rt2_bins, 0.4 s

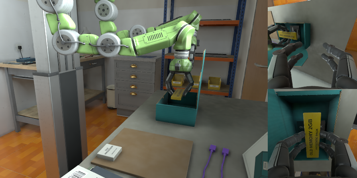R 558 -4 952, 0 0 -100, -100 -2 0, 37, tips 18 -26 146, 18 27 147, -18 26 146, -18 -26 146. L 560 210 1047, 1 -37 -93, -2 93 -37, 55, tips 18 36 146, 18 -35 146, -18 -35 146, -18 35 146. Base. Camera 682 -833 1189, -37 89 -27, 92 38 1

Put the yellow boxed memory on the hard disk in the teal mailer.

0 130 128 89 128 128 128 211 128 128 128 128 128 128 128 128 128 128 128 128 128 128 128 128 128 128 143 128 128 128 128 128 128 128 128 128 128 128 128 128 128 128
